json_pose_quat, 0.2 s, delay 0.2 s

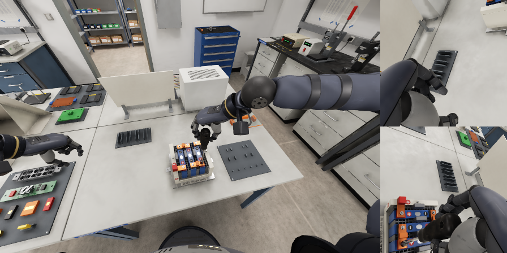R 413 -71 303, 0 0 -100, 41 91 0, 26, tips 14 25 124, 24 66 126, 6 66 125, -10 42 57, -22 41 51. L 389 401 243, 0 0 -100, -82 57 0, 19, tips 15 -23 125, 16 -70 125, 6 -43 74, -10 -40 66, -21 -39 59. Base. Camera 129 -4 674, 67 -4 -74, -5 -100 0
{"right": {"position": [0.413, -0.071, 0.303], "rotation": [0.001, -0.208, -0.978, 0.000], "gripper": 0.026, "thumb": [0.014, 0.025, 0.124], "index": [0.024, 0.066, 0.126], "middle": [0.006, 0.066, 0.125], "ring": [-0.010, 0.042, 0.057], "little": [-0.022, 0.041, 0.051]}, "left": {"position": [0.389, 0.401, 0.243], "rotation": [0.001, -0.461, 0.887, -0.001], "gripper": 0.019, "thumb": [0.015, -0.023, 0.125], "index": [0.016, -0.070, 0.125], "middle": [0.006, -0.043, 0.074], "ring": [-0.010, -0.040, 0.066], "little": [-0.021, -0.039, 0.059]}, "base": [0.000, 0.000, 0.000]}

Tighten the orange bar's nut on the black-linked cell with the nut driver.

{"right": {"position": [0.414, -0.071, 0.303], "rotation": [0.002, -0.500, -0.866, 0.000], "gripper": 0.011, "thumb": [0.017, 0.044, 0.119], "index": [0.022, 0.057, 0.123], "middle": [0.006, 0.060, 0.122], "ring": [-0.010, 0.043, 0.056], "little": [-0.021, 0.041, 0.051]}, "left": {"position": [0.390, 0.401, 0.243], "thumb": [0.016, -0.023, 0.125], "index": [0.015, -0.070, 0.125], "middle": [0.006, -0.044, 0.074]}}
